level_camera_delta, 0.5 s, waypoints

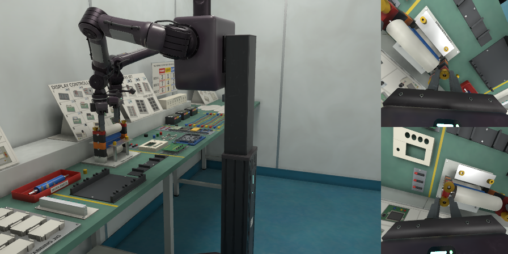R -374 344 1674, 0 100 0, -3 0 -100, 22. L -406 344 1494, 0 100 0, 40 0 -92, 22. Base. Camera 525, 0 22 97, 100 1 0

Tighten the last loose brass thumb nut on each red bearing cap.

R500496501500518500515 L500496500500518500515 B500500500
